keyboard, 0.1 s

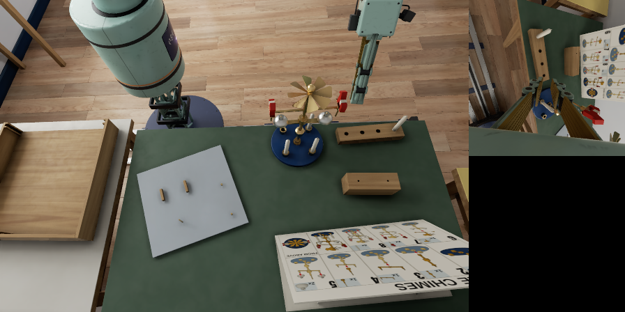R 299 654 483, -6 84 -55, -24 -54 -81, 24. Camera 1602, -9 91 41, 100 10 0

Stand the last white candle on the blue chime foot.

> d5 f1 s1 q3 j2
